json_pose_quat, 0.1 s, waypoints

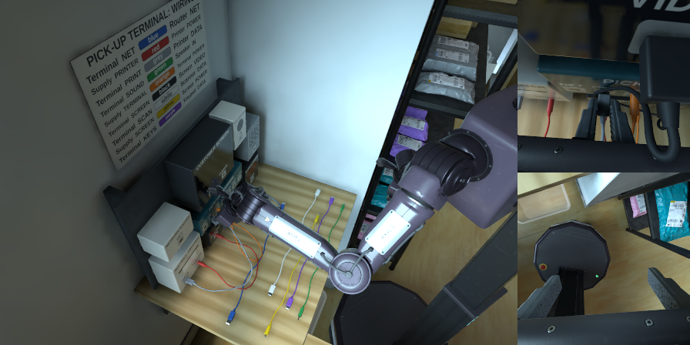R 261 -21 110, 2 -17 -99, 35 -92 16, 110. L 464 606 175, 46 31 -83, 56 -83 0, 15. Base. Camera -181 835 1110, 59 -35 -73, -51 -86 0
{"right": {"position": [0.261, -0.021, 0.110], "rotation": [0.083, 0.980, 0.180, -0.004], "gripper": 0.110}, "left": {"position": [0.464, 0.606, 0.175], "rotation": [0.086, -0.914, -0.279, -0.281], "gripper": 0.015}, "base": [0.000, 0.000, 0.000]}

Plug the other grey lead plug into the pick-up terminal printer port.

{"right": {"position": [0.262, -0.021, 0.110], "rotation": [0.084, 0.980, 0.180, -0.005]}, "left": {"position": [0.474, 0.613, 0.177], "rotation": [0.086, -0.913, -0.274, -0.288], "gripper": 0.000}, "base": [0.000, 0.000, -0.001]}
